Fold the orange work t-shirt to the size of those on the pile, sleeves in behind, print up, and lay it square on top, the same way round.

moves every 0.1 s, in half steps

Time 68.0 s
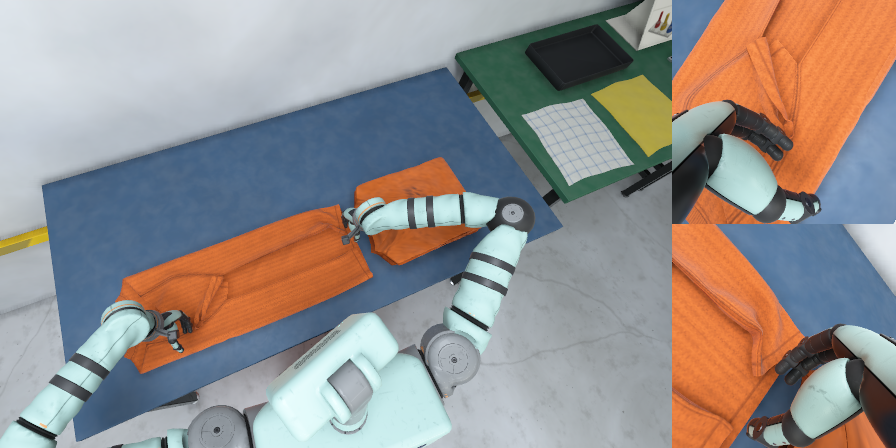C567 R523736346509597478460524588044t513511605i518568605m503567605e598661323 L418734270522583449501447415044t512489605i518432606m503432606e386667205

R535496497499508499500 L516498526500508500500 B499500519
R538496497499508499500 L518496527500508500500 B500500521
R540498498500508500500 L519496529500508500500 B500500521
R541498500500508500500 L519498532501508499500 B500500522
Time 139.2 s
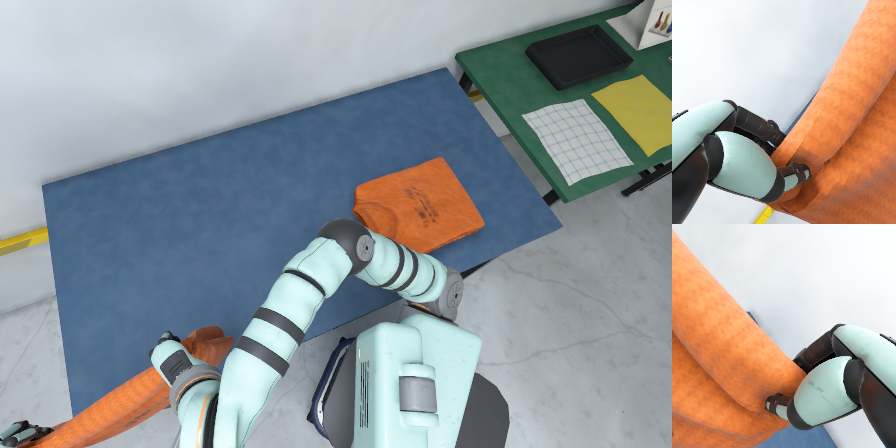C567 R446652254485598516431478569004t510534603i514550605m504550605e510629293 L403652226496598521519522404002t519466603i521451606m504452605e452656156

R509496475499512501500 L499496493500512500500
R511496476501510501500 L497494494500512500500
R509496478501510501500 L499494496500510500500
R508496482500508500500 L500496497499508501500
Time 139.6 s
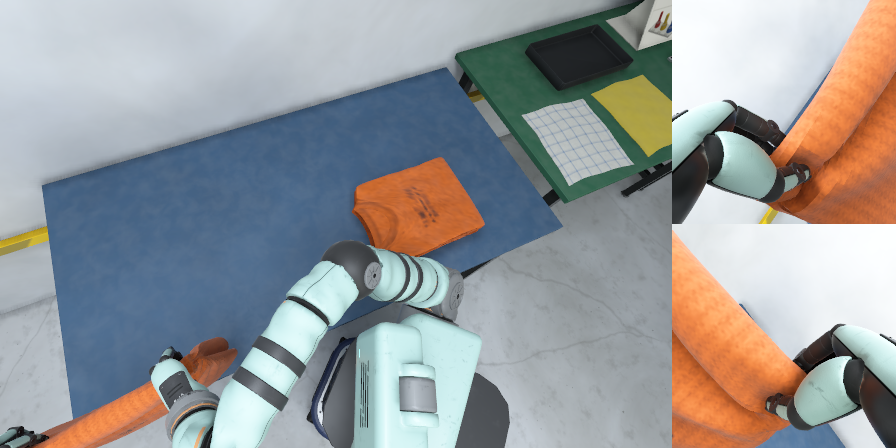C567 R447652249486597517437478575004t510533603i514550605m504550605e512627284 L401652224499597522510522403003t519467604i521451606m504452605e450657158

R508494485500506500500e492512474 L500496497499508501500m500509496
R506496489500506500500e489514480 L500494497
R503498494 L501496499500502500500e493508510
hold
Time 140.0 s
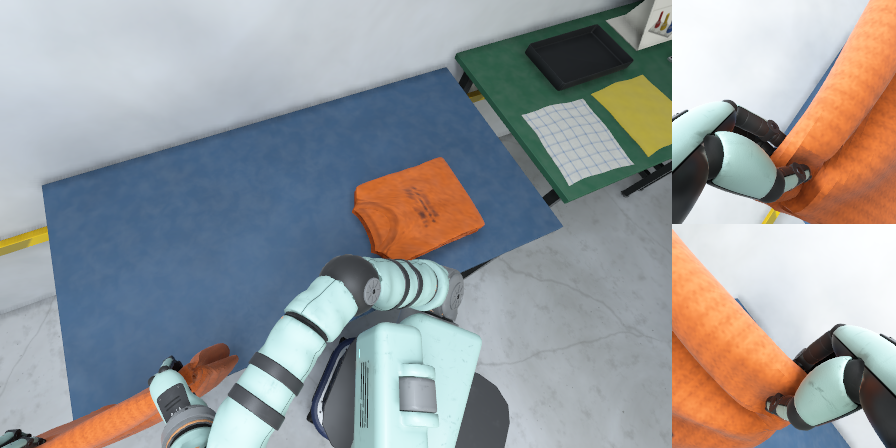C567 R448652246487598518440478577004t510533603i514549605m504550605e512629279 L401652223499598522506522403003t519467604i521451606m504452605e449657160

hold
hold
hold
L504496502
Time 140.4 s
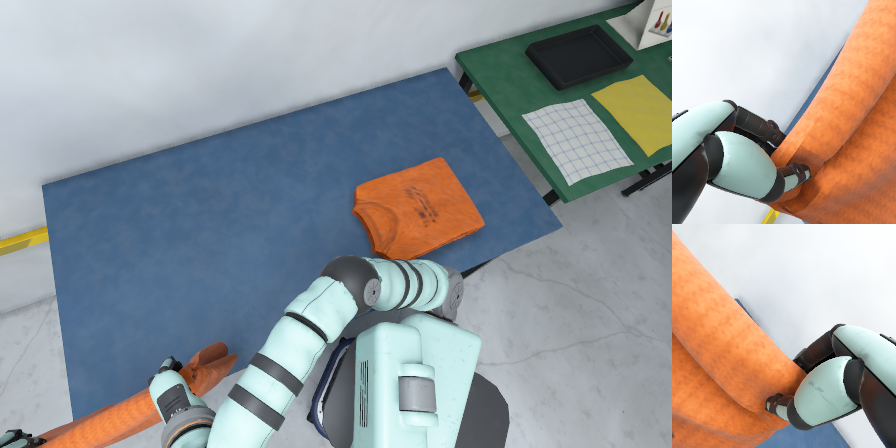C567 R448652246487597518440478577004t510533603i514549605m504550605e512629279 L401652223499598522506522403003t519467604i521451606m504452605e449657160

R504498504 L504496504
hold
R504496504
hold
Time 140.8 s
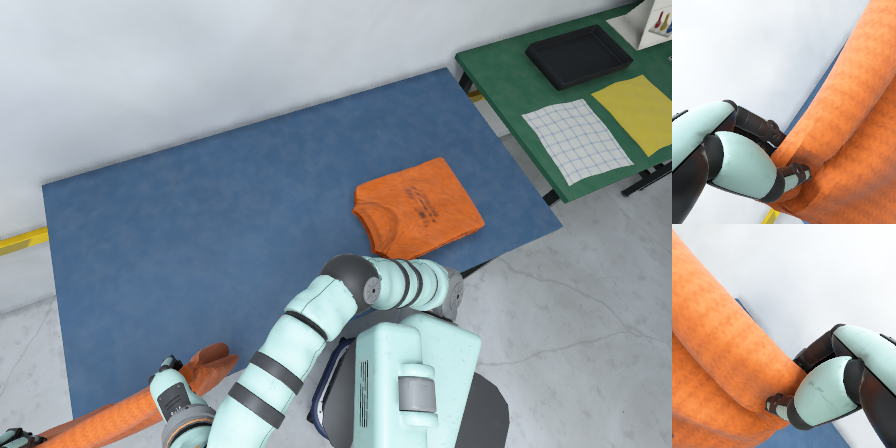C567 R448652246487597518440478577004t510533603i514549605m504550605e512629280 L401652224499598522506522403003t519467604i521451606m504452605e449657160

hold
hold
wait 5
B500500499
B500501494
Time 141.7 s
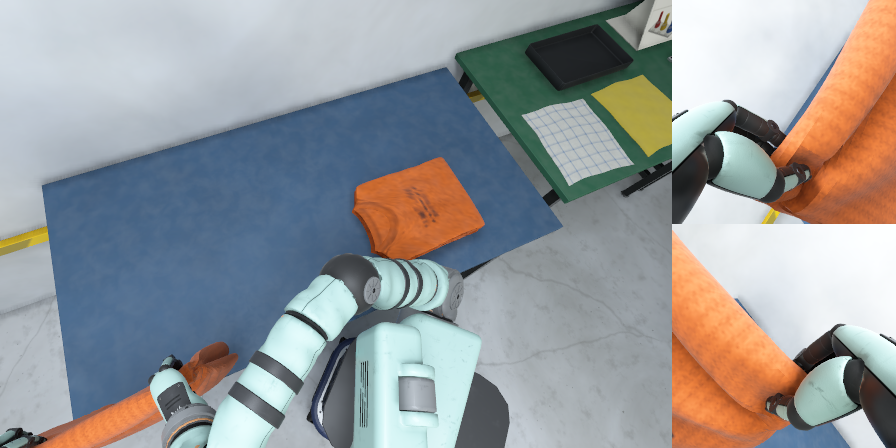C567 R448652246487597518440478577004t510533603i514549605m504550605e512629280 L401652224499598522506522403003t519467604i521451606m504452605e449657160

B500503487
B500504480
B500505474
B500507467
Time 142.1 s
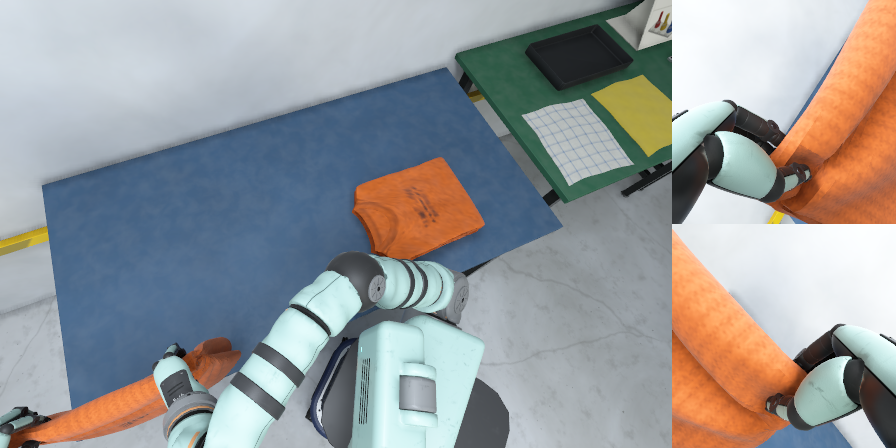C567 R448652251488597519445478580004t510533603i514549605m504550605e514629281 L400652232501598522501522402003t519467604i521451606m504452605e444657166

B500508461
B500509455
B500511449
B500512444
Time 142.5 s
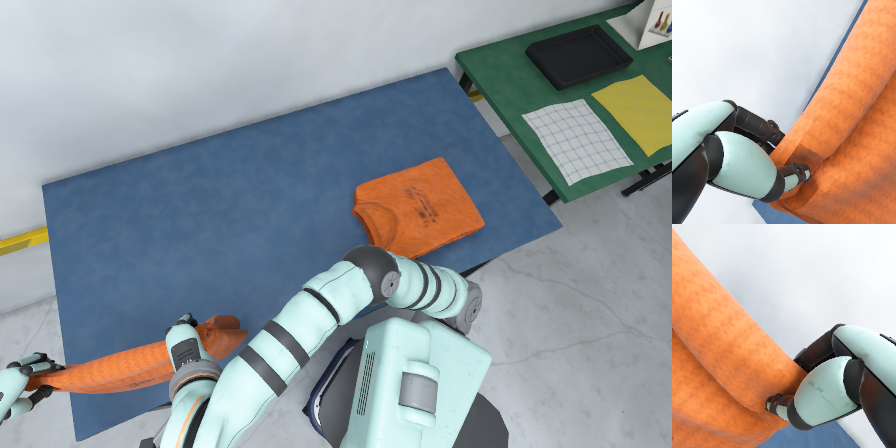C567 R451652263491597520457478587004t509533603i514549605m504550605e520629284 L400652250503598521487522403003t519467604i521451606m504452605e435657179

B500512440
B501513435
B501514431
B501515427
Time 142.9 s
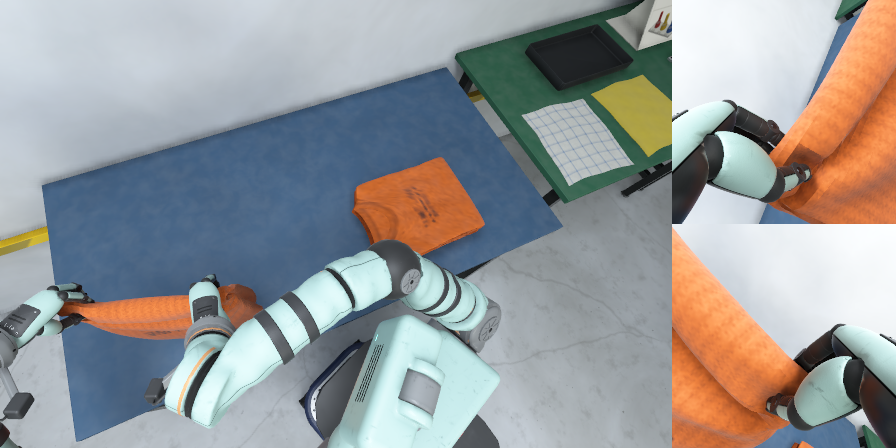C567 R456652279495597522475478594004t509533603i514549605m504550605e528629286 L405652277508598520468522408002t519467604i521451606m504452605e424657200

B501516424
Lt498474487 B500516422
B500516420
L507496499 B501517419
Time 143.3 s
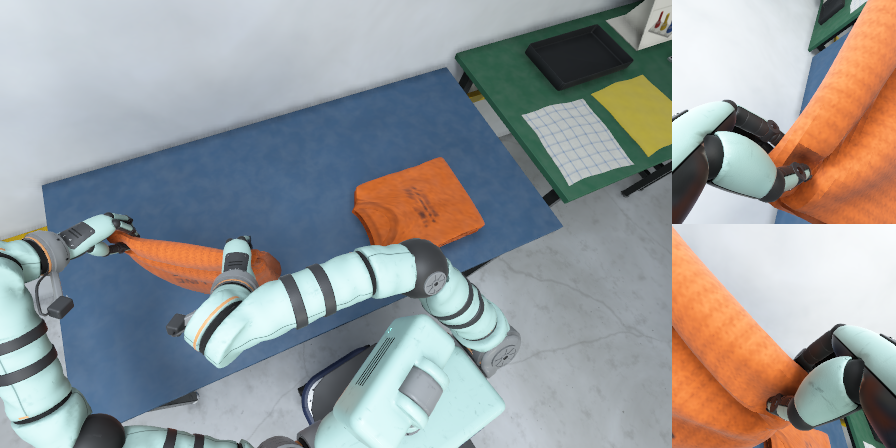C567 R468652297500597522498478597004t509534603i514549605m504550605e539629286 L417652307512598518447522418002t519466604i521451606m504452605e418657227

Li495520491 B501517418
B501517417
Rt507526487 Lt498474486 B501517418
B501517419
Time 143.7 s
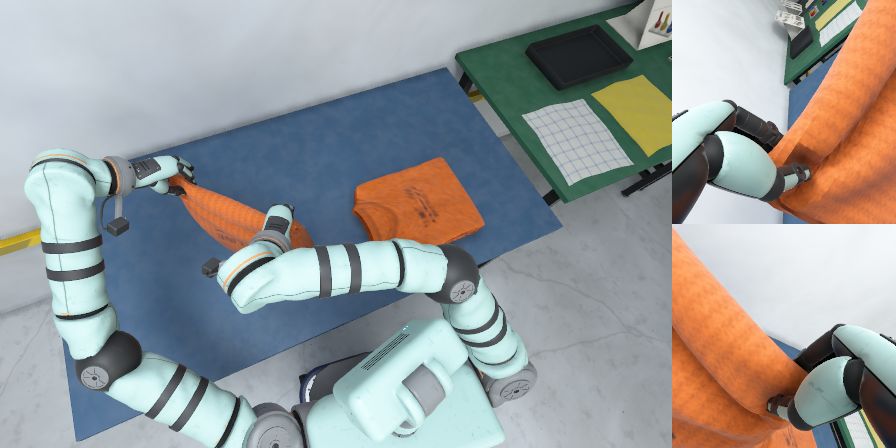C567 R484652312506598521523478595004t508533603i514549605m504551605e550629283 L437652335517598514428522434002t519466604i520451606m504453605e418657257

Li497521490 B501516420
B501516422
B500516425
B500515428
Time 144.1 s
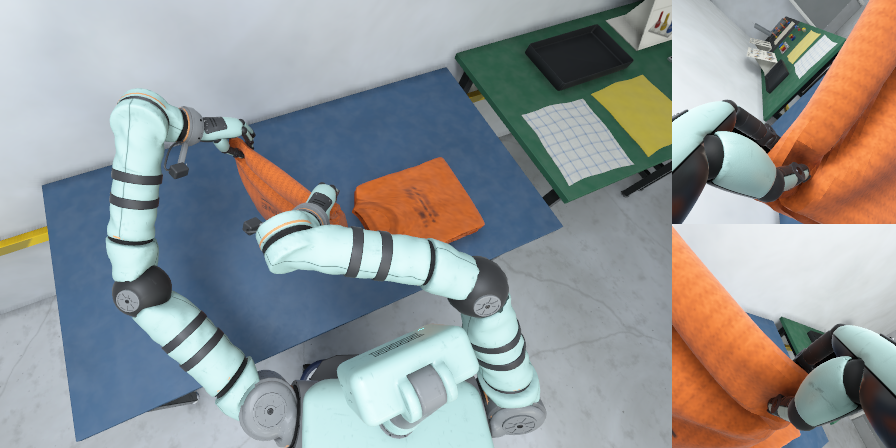C567 R503652322511598519545478586004t508533603i514549605m504551605e560629278 L463652355519598510414522454001t518466604i516451606m504453604e425657285

B501514431
B501513435
B500512440
B500511445
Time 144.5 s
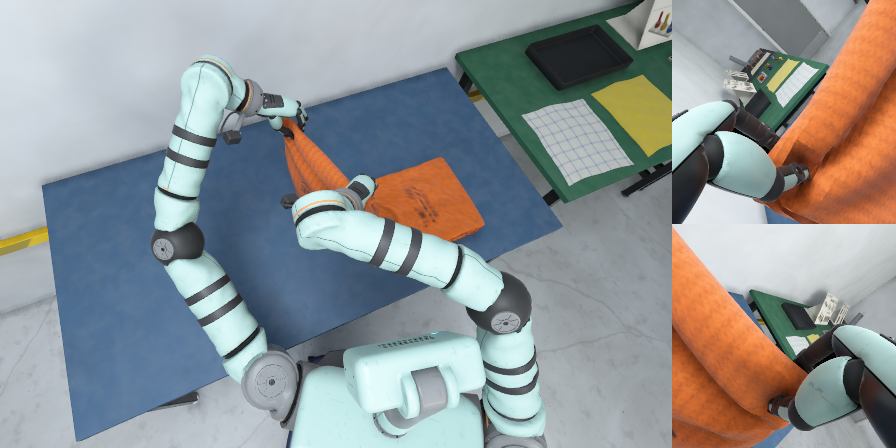C567 R520652327514598517562478576004t507533603i514549605m504551605e567629272 L487652367521598506407522472001t518466603i516451606m504454604e436657306

B500510450
B500509456
B500508462
B500507468
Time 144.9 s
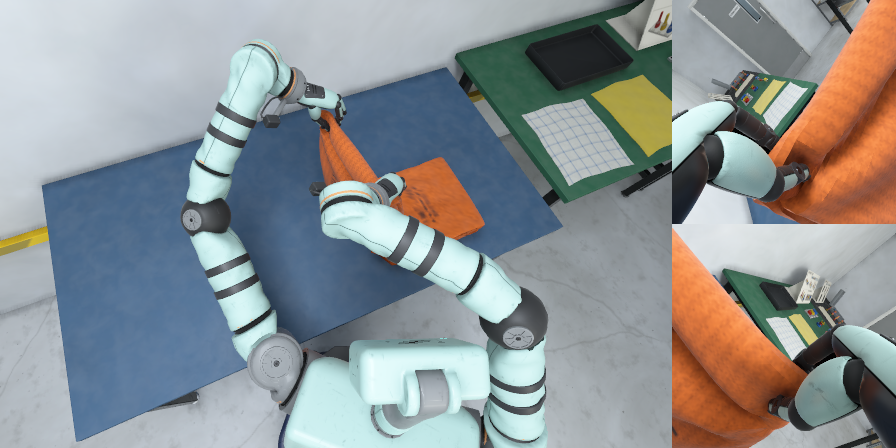C567 R532652328517597515572478566004t507533603i514549605m504551605e571629267 L505652372522598503404522485001t518466603i516451606m504454604e446657319

B500506475
B500504481
B500502488
B500501495
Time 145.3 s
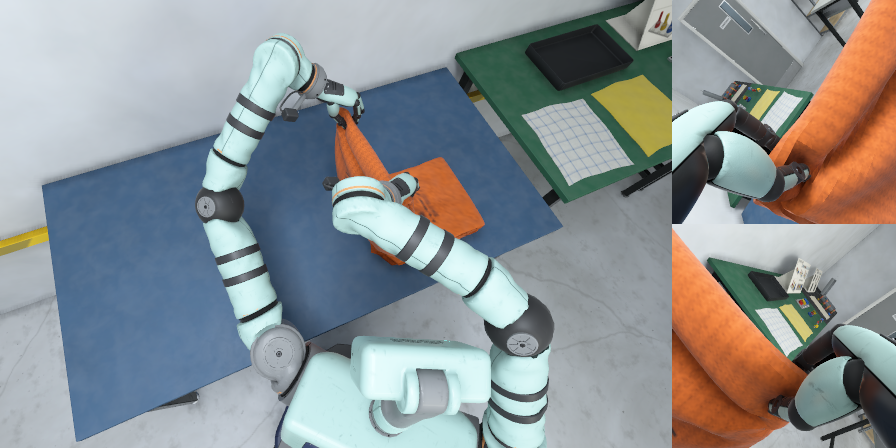C567 R537652328518598514576478562004t507533603i514549605m504551605e572629265 L513652374522598501403522491001t518466603i516451606m504454604e451657324

hold
hold
hold
hold
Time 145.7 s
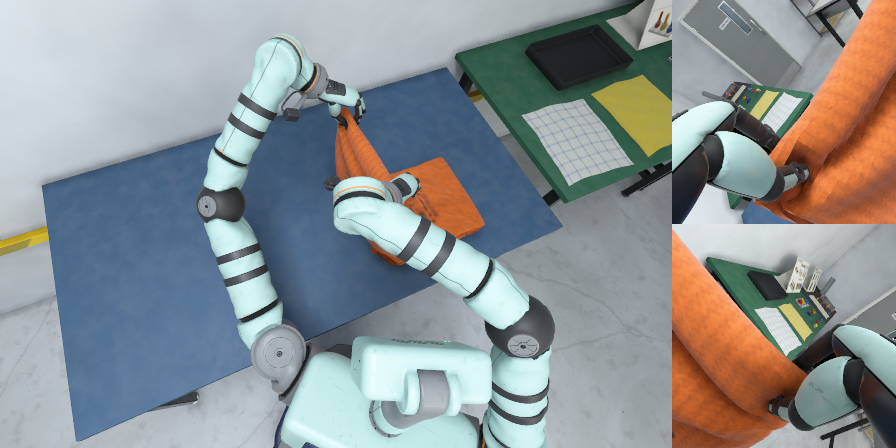C567 R537652328518597514576478561004t507533603i514549605m504551605e572629265 L514652374522598501403522491001t518466603i516451606m504454604e451657324

hold
Rm500490495
hold
R499500493499500501500 L499500493500500503500
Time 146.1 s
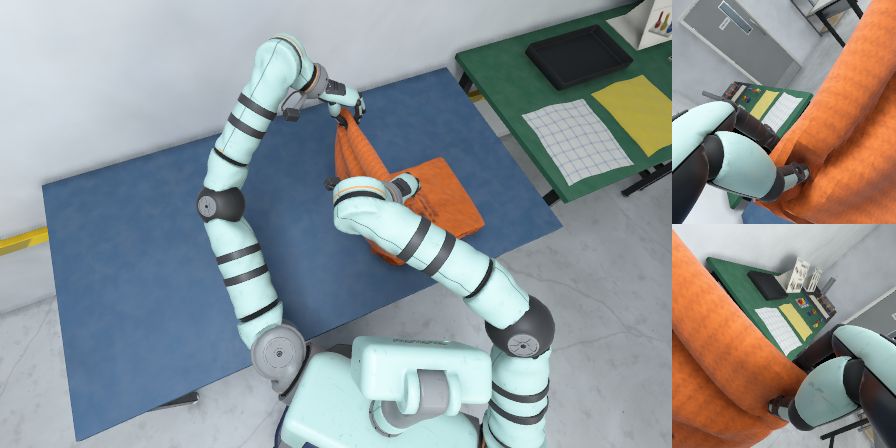C567 R537652328518597514576478561004t507533603i514549605m504551605e572629265 L514652374522598501403522491001t518466603i516451606m504454604e451657324

R493506490498500504500 L493504490500500506500
R490508487497500506500 L492508488500500506500e496508501
R490508487496500507500 L490508487500500506500e497514506
R493508490496502507500 L490508490501502507500
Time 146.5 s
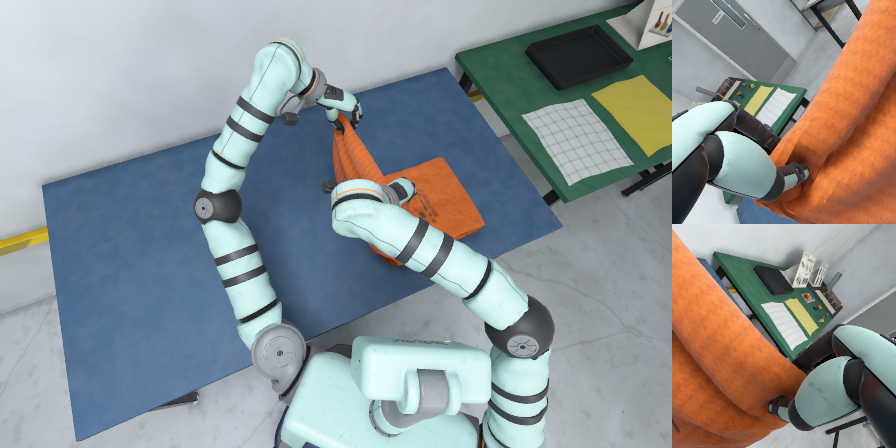C567 R535654326514598511576482562004t507533603i514549605m504551605e572629265 L512655372518598501402518491001t518466603i516451606m504454604e449659324

R495508489496502504500 L493508490500502508500
R495510489496500504500e499500499 L496510490500500508500
R496510490496500507500e501498499 L496510490500500508500
R499510490494500508500i503482492e506502503 L499510490500500508500
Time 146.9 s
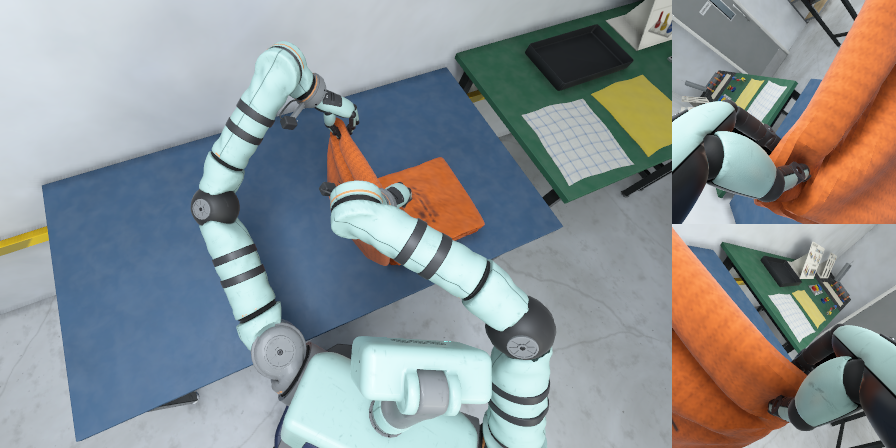C567 R533657324510599508577488562004t507533603i514548605m504551605e572628264 L510657371512599501401512492001t518466603i516451606m504454604e448659324

R502512493496500507500 L502510493500500508500
R503512494496500507500 L503512494498500507500
R506512495496500507500 L503512494500502506500
R506514495496500504500 L506512495501500507500
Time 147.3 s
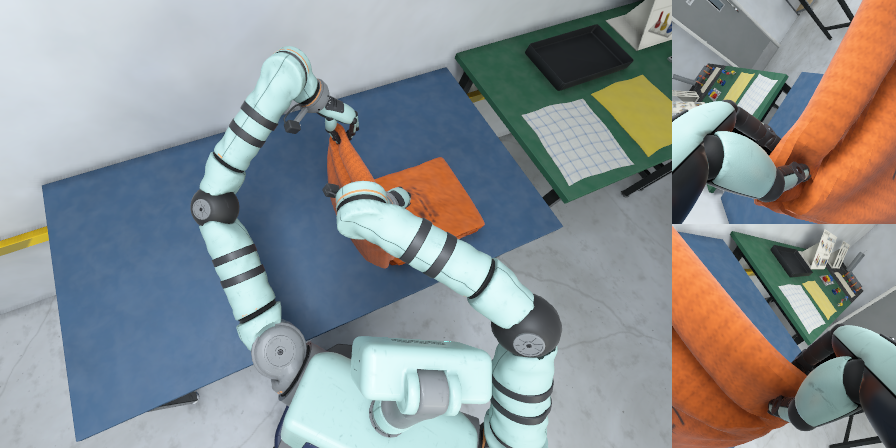C567 R533661324504600504578494562004t507533603i513548605m504550605e575628265 L510661370506600500401506492001t518466603i516451606m504454604e448660324

R507514493496500504500 L506514495500500508500
R509512495497500506500 L507514496498500507500
R509512497497500506500 L509512497500500506500
R510512499 L510512499501500504500
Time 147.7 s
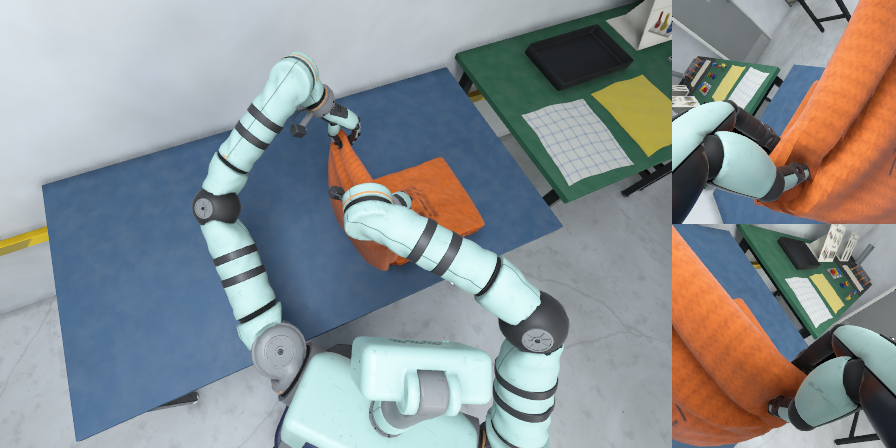C567 R535665324501600501578499563004t507533603i514548605m504550605e578629266 L511665370501600500400501492001t518466603i516451606m504454604e448661324

R511512500499500501500 L513512502
R517512503 L517510503
R521512505 L521510505
R525510506 L524510508
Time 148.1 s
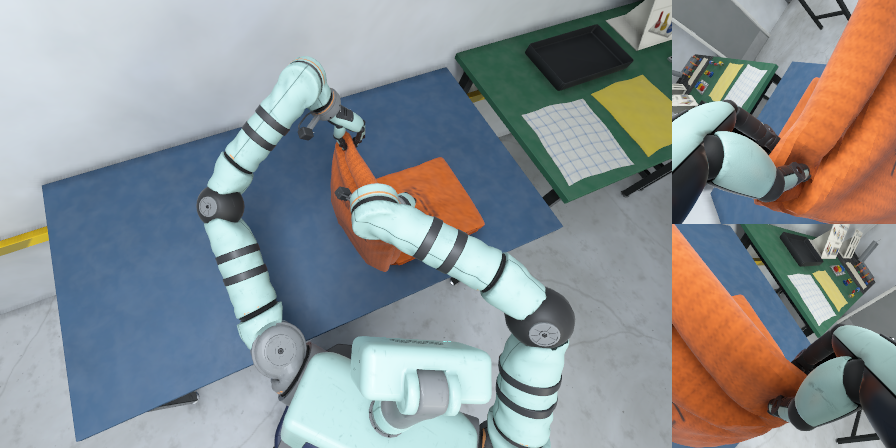C567 R538668325500600500578500563004t507533603i514548605m504550605e582630268 L515668371500600500400500492001t518466603i516451606m504454604e450662326

R528510509 L528510509
R529510511 L528510509
R531510509 L531510509
R531512509 L531510509
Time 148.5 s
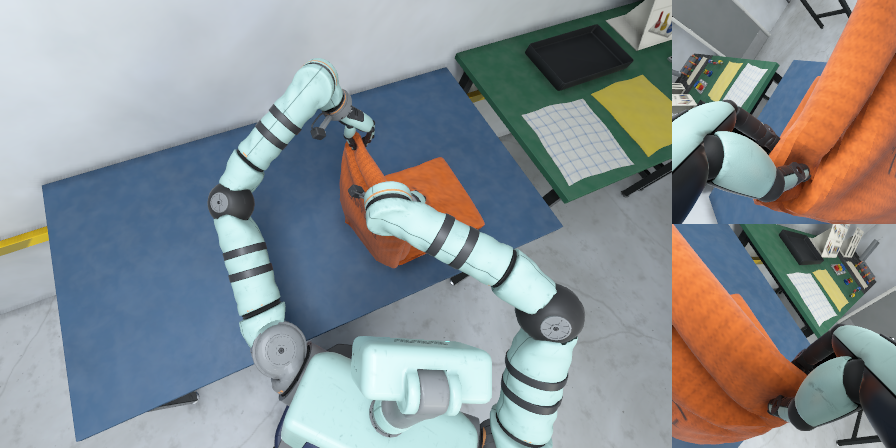C567 R544671328500600500578500563004t507533603i514548605m504550605e588632270 L521671374500600500400500492001t518466603i516451606m504454604e455663328

R531512509 L531512509
R529512508e525522518 L528512509
R527514508 L525514509
R527516508 L524516508
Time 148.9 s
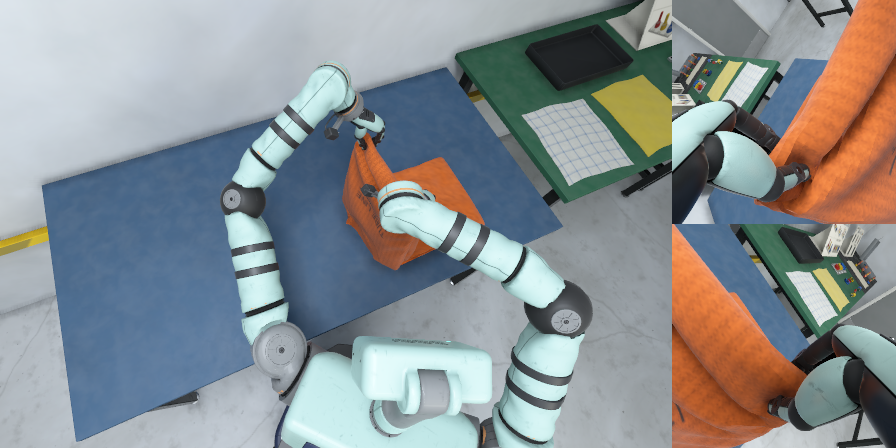C567 R550675331500600500578500563004t507533603i514548605m504550605e593636272 L527675377500600500400500492001t518466603i516451606m504454604e460665331

R525516506 L524516508
R524518505 L525516506
R525518506 L525516506
R524518508 L525518506
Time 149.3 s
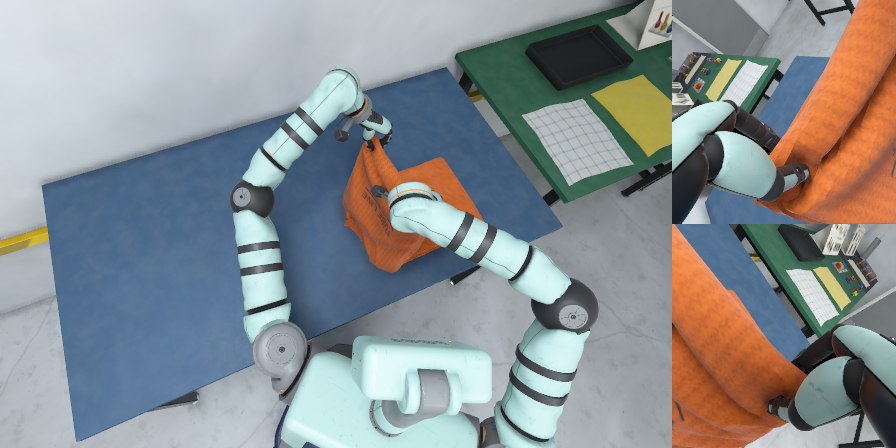C567 R556680333500600500578500563004t507533603i514548605m504550605e598638274 L533680380500600500400500492001t518466603i516451606m504454604e464667332

R525520509 L524520508
R525520506 L524520508
R525520506 L522518506
R524518508 L522518506
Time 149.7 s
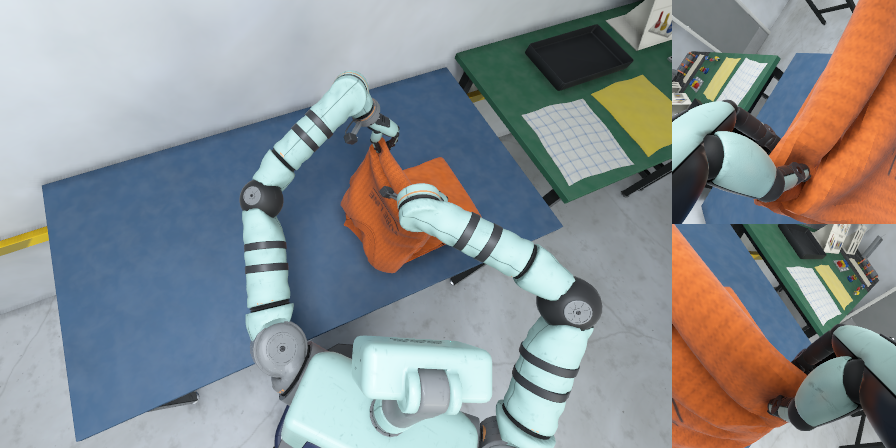C567 R561685336500600500578500563004t507533603i514548605m504550605e603642275 L538685382500600500400500492001t518466603i516451606m504454604e469669334

R522518506 L522518506
R524518505 L524518508
R524520505 L522518506
R522518506 L522518506
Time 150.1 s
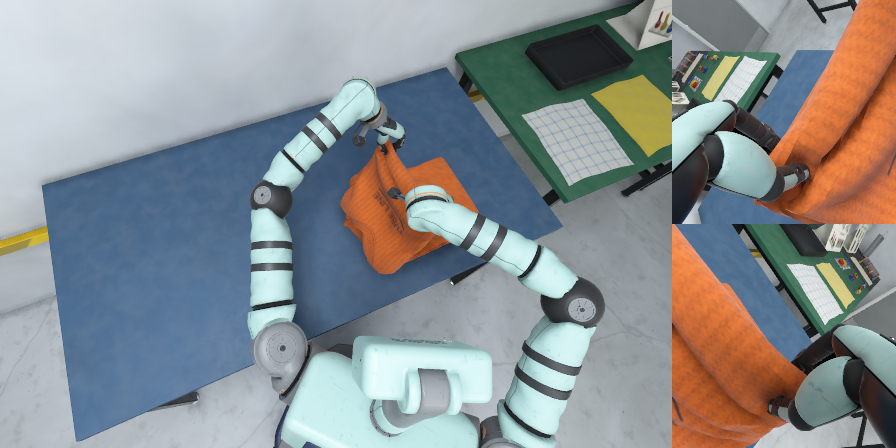C567 R566690338500600500578500563004t507533603i514548605m504550605e607646277 L543690384500600500400500492001t518466603i516451606m504454604e473672335

R522516506 L522518506
R522516506e518528510 L521518505
R521518505 L521516505
R521518505 L520516506
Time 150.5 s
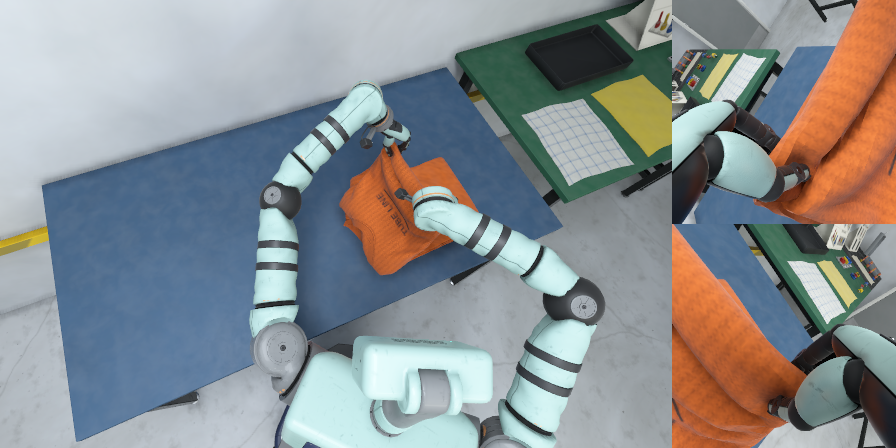C567 R571694340500600500578500563004t507533603i514548605m504550605e611650278 L547694387500600500400500492001t518466603i516451606m504454604e478674335

R521516505 L518516505
R520516506 L518514505
R518516505 L520514503
R520514503 L517514503
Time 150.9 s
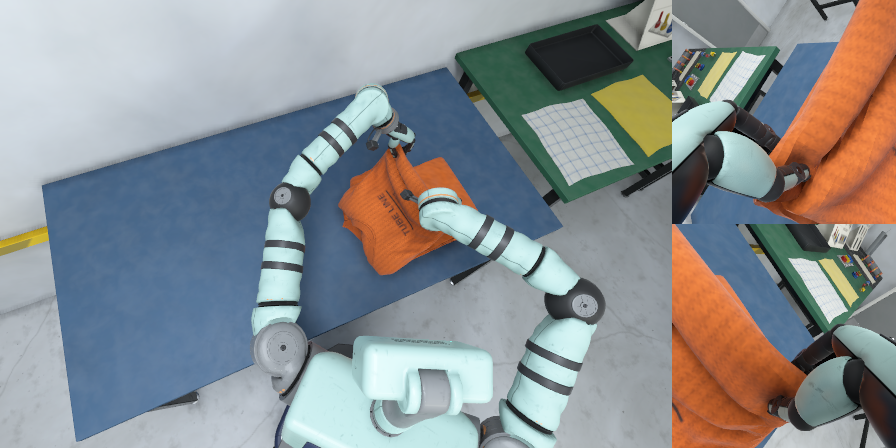C567 R575699342500600500578500563004t507533603i514548605m504550605e614654278 L552699389500600500400500492001t518466603i516451606m504454604e483675336

R517514503 L517514503
R517514503 L517514503
R517512503 L516514502
R511506500 L510508499
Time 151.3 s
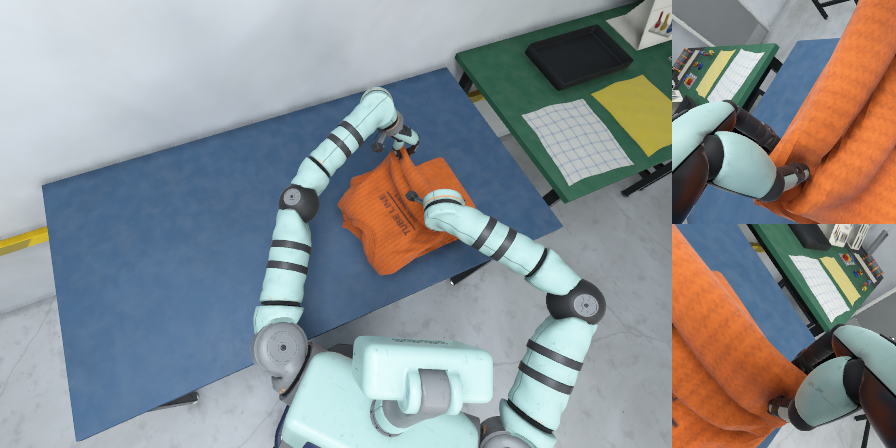C567 R579702344500600500578500563004t507533603i514548605m504550605e617657279 L555703390500600500400500492001t518466603i516451606m504454604e488677336

L503500497
hold
hold
hold
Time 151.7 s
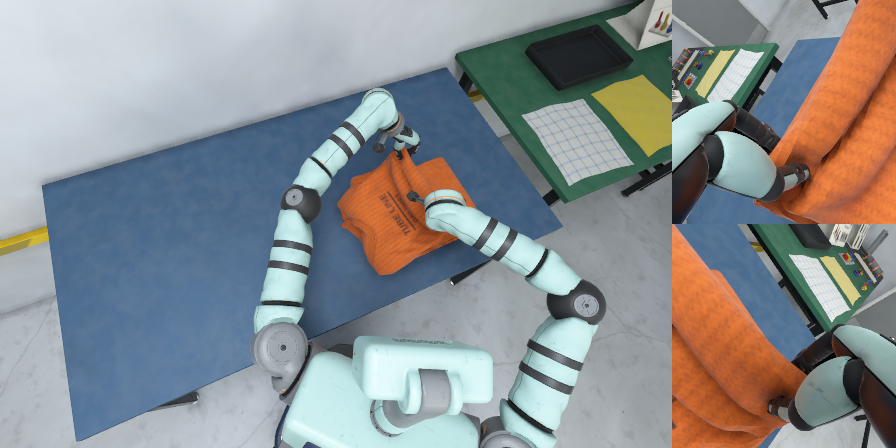C567 R579703344500600501578500563004t507533603i514548605m504550605e617657279 L556703391500600500400500492001t518466603i516451606m504454604e488677336

R500498497
L499496496
R497496494 L496496496 B501499500
R493496493 L493496493 B503498500
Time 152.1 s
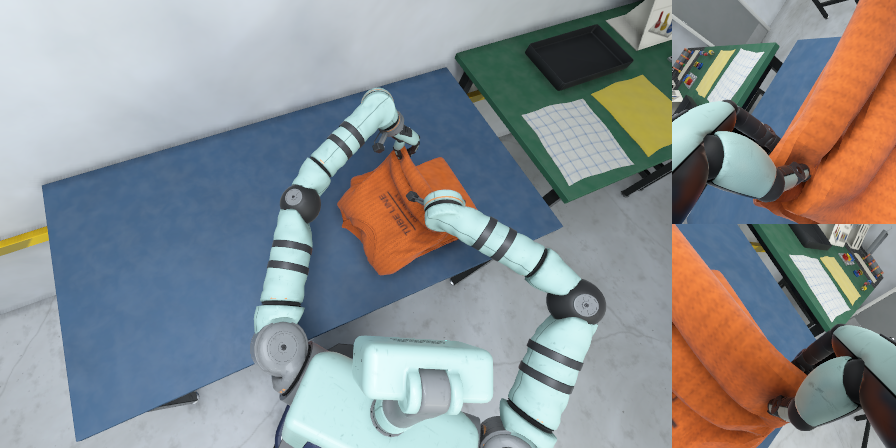C567 R579703344500600501578500563004t507533603i514548605m504550605e617657279 L556703391500600500400500492001t518466603i516451606m504454604e488677336

R493498493 L492496491 B504497500
R492498494 L490498493 B504496500
R489496491 L488498490 B505495500
R485494487 L485496487 B507494500
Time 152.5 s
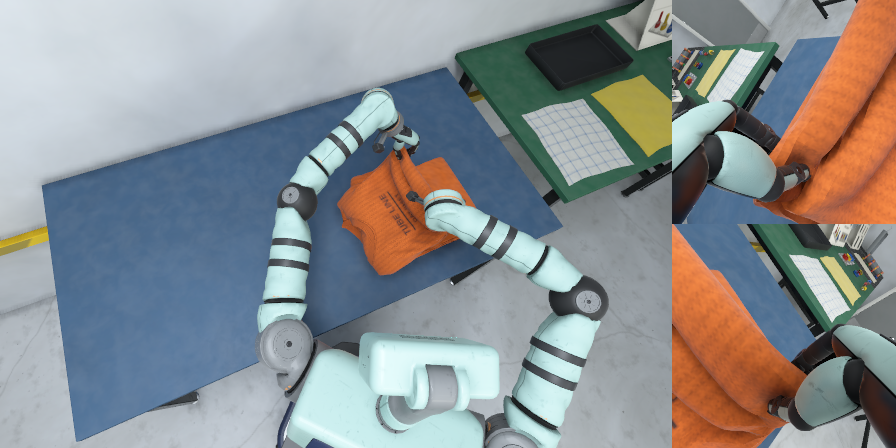C567 R579703344500600501578500563004t507533603i514548605m504550605e618656280 L556703391500600500400500492001t518466603i516451606m504454604e486678337

R482496487 L482496487e483496502 B508493500
R482498490 L481496488 B508492500
R481498488 L479496487 B508492500
R478496485 L478496485 B509491500
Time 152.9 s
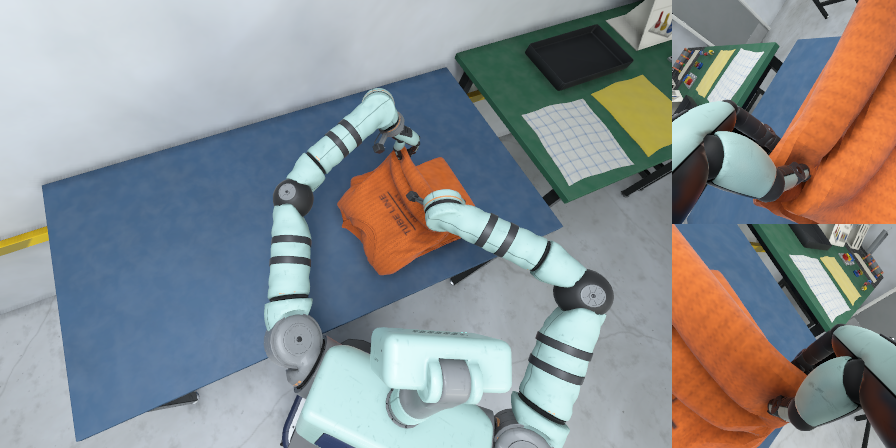C567 R579703344500600501578500563004t507533603i514548605m504550605e620654283 L556703390500600500400500492001t518466603i516451606m504454604e484677339

R476496484 L475496485 B510490500
R476496484 L475496485 B511490500
R475496485 L475498485 B512490500
R474496487e483504508 L474498484 B512490500
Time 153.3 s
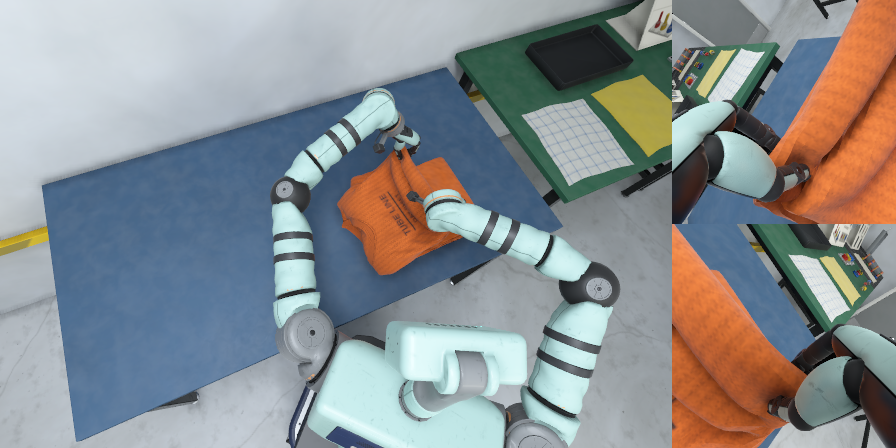C567 R579703344500600501578499563004t507533603i514548605m504550605e622652286 L556703391500600501400501492001t518466603i516451606m504454604e482678341

R472496485 L471496484 B511489500
R472496482 L471496484 B512489500
R474496481 L472494482 B512489500
R474498484 L474496484 B512489500
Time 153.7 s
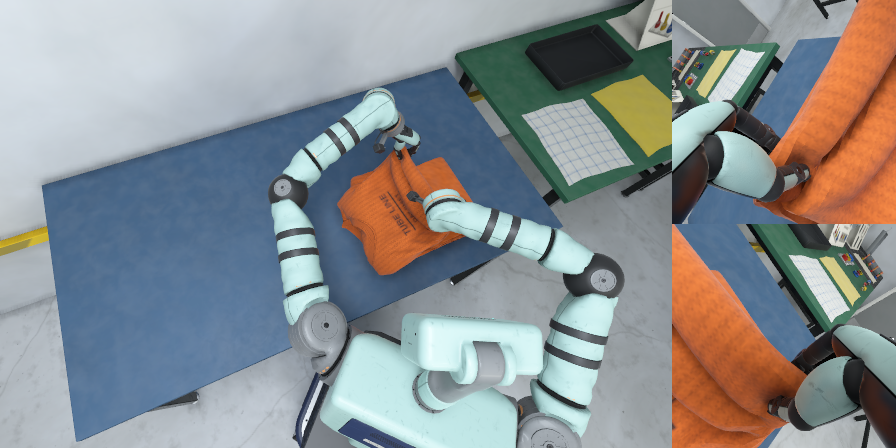C567 R579703344500600501578499563004t507533603i514548605m504550605e624651289 L556703390500600501400500492001t518466603i516451606m504454604e481678343

R474496484 L472498482 B512489500
R474496484 L472496485 B512489500
R474496484 L472496485 B511490500
R474496484 L474496484 B511490500
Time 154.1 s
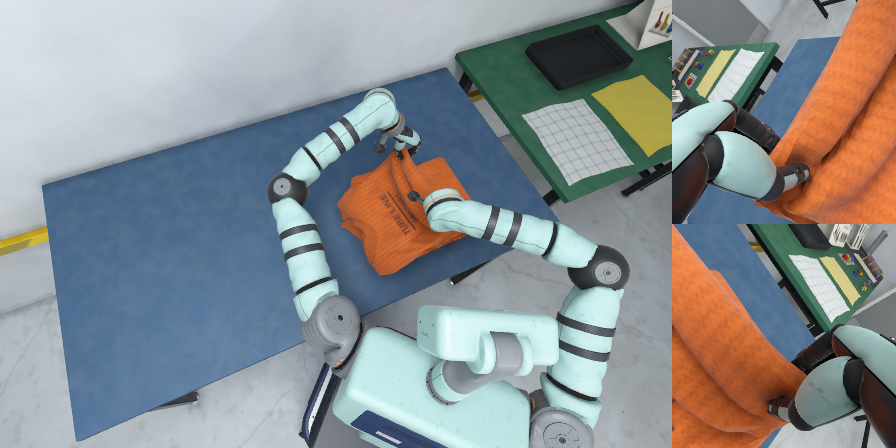C567 R579703344500600501578500563004t507533603i514548605m504550605e626649292 L556703390500600501400500492001t518466603i516451606m504454604e480678344

R475496485 L475496485 B511490500
R479496487 L478496488 B510491500
R479498487 L481498488 B509492500
R479496487 L479496487 B508492501
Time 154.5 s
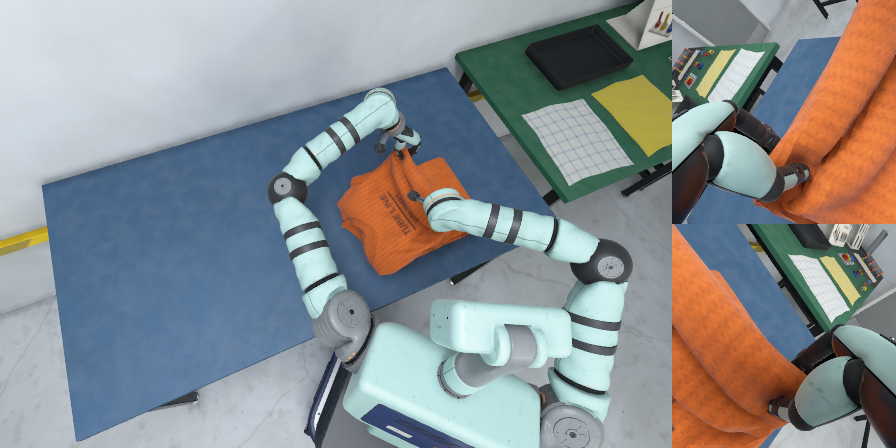C567 R580703344500600500578500563004t507533603i514548605m504550605e627647295 L556703391500600500400500492001t518466603i516451606m504454604e481678344

R482496487 L481496488 B508493501
R485496487 L483496488 B507494500
R489498491 L486496491 B506494500
R490498493 L490496493 B505495500
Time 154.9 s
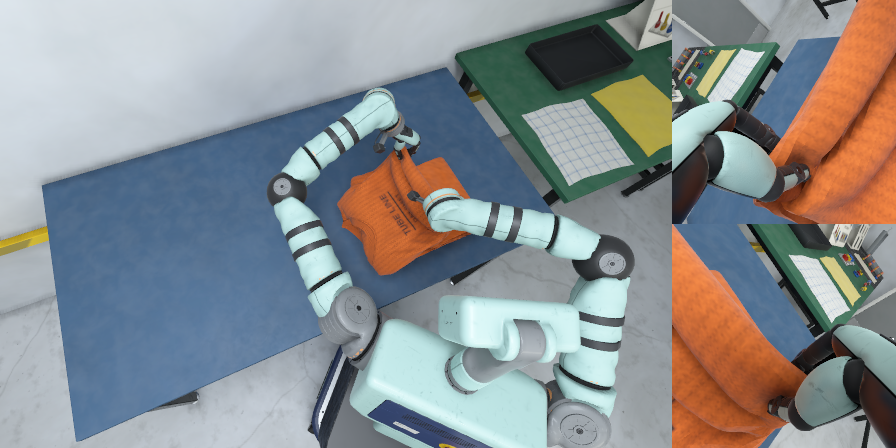C567 R580703344500600500578500563004t507533603i514548605m504550605e628646296 L556703391500600500400500491001t518466603i516451606m504454604e481678344

R492496491 L493496493 B504496500
R493496493 L493496493 B503497500
hold
R499496496 L499496496
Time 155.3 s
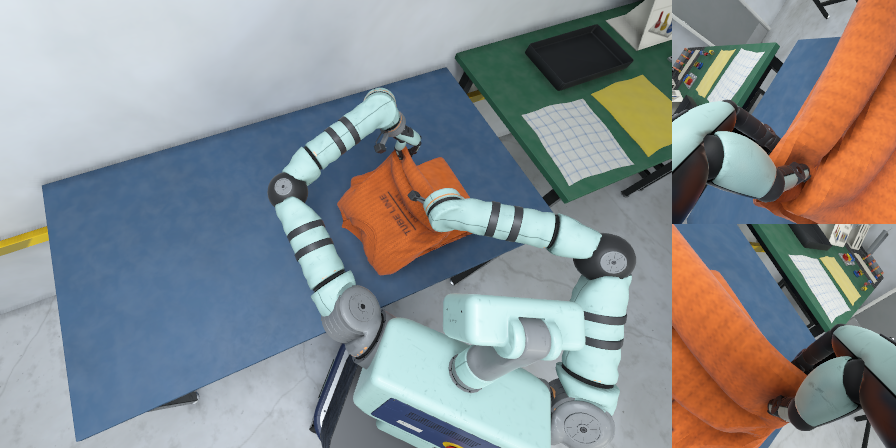C567 R580703344500600500578500563004t507533603i514548605m504550605e628646297 L557703391500600500400500492001t518466603i516451606m504454604e481678344

hold
L500496497
hold
hold
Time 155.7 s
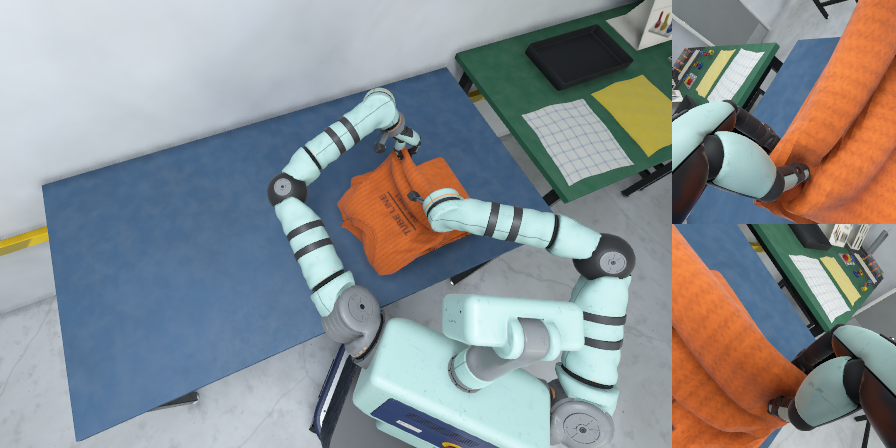C567 R580703344500600500578500563004t507533603i514548605m504550605e628646297 L556703390500600500400500492001t518466603i516451606m504454604e481678344

hold
R507502499 L507502499501500501500
R513508502499500501500e508506503 L513508502500500503500
R517512503497500503500e510504502 L515510505500500503500
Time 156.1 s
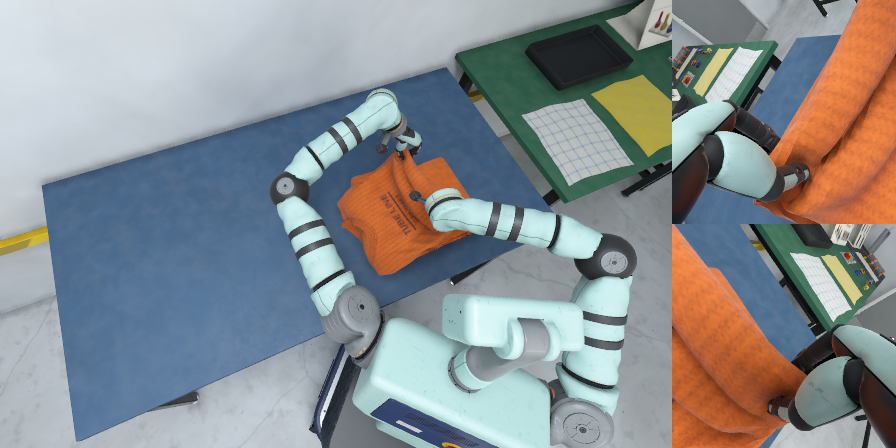C567 R581705345499600499578501563004t507533603i514548605m504550605e629646297 L558705391499600500400499492001t518466603i516451606m504454604e482678344

R517514503498500504500e514508503 L518512505501500504500
R518514505498500504500e517514506 L520514503500500506500
R522514506497502503500 L521516505
R525518506497502503500 L522516506501500504500
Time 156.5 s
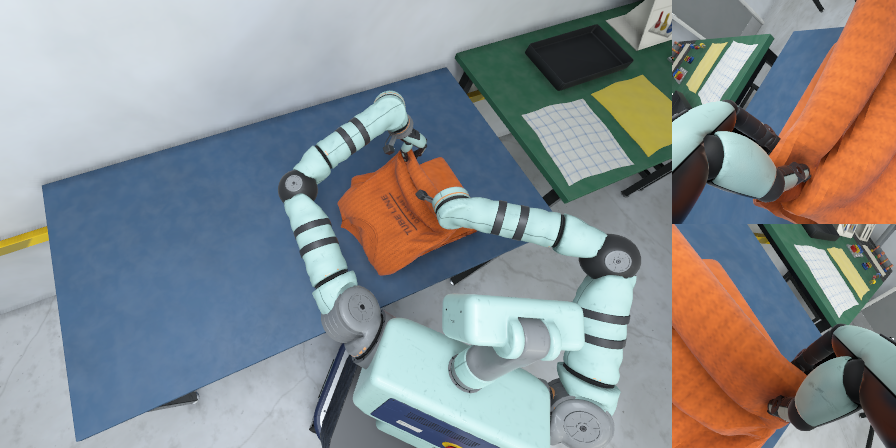C567 R585709347497600497578504562004t507533603i514548605m504550605e632648298 L562709393496600500400496492001t518466603i516451606m504454604e486680347

R525518506497500503500 L524518508500500506500
R525520506497500506500 L525520509500500506500
R527522508497500506500 L527520508500500506500
R528522509496500504500 L528520509501500507500
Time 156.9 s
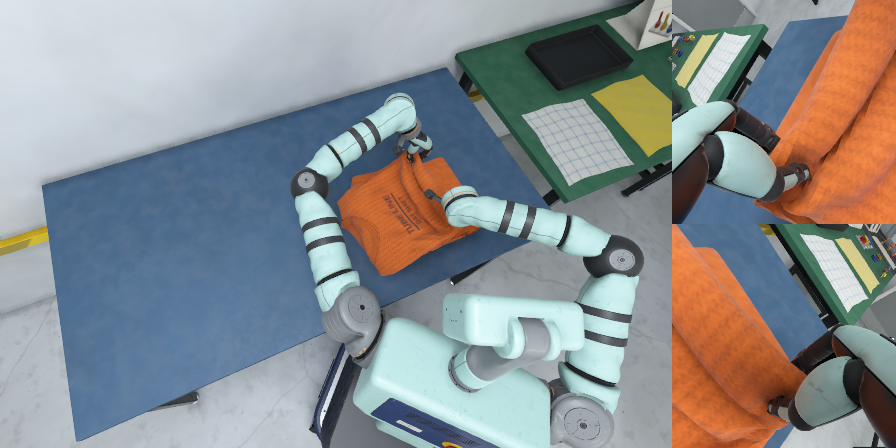C567 R591714349493600495578508562004t507533603i514548605m504550605e638652299 L568714396491600499401491492001t518466603i516451606m504454604e493682349

R531522509496500504500 L529522511501500507500
R532522511497500506500 L532522511501500507500
R532524511497500506500 L532522511501500507500
R534524512496500507500 L532524511501500507500
